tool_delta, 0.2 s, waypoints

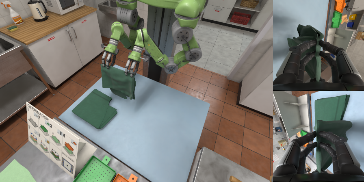R -202 625 740, -32 74 -59, 35 67 66, 1, tips 18 -9 146, 18 8 144, -18 8 146, -18 -9 147. L -41 624 657, -32 74 -59, -35 -67 -66, 1, tips 18 6 146, 18 -11 145, -18 -9 146, -18 8 146. Base. Camera 1764, 0 77 64, 100 -1 0

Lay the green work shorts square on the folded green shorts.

R501500500500500500499t500529482i500464476m500460472r500542470 L499500500500500500499t500474482i500538474m500540471r500460471 B502492497
